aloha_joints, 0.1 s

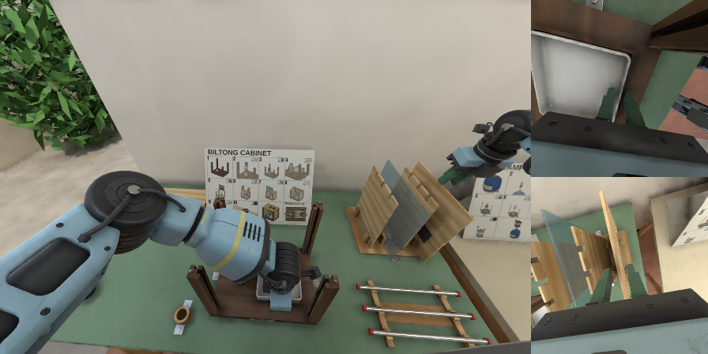R joints 100 70 -77 67 -95 79 7, 540 -605 273, 26 -2 -97, -16 -99 -2, 28. L joints 104 -8 -126 90 -95 55 2, 350 -65 41, 1 0 -100, -99 16 -1, 18. Torso joints 470. Base. Head -6 40. Camera 156 -8 658, 76 -7 -64, -10 -100 0
[1.823, -0.135, -2.204, 1.574, -1.662, 0.953, 0.027, 0.17, 1.740, 1.219, -1.335, 1.175, -1.662, 1.377, 0.115, 0.25, 0.470, 0.000, 0.000, 0.000, -0.098, 0.701]

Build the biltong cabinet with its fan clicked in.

[1.822, -0.135, -2.204, 1.573, -1.662, 0.953, 0.026, 0.17, 1.729, 1.204, -1.338, 1.157, -1.664, 1.362, 0.113, 0.25, 0.470, 0.000, 0.000, 0.000, -0.099, 0.703]
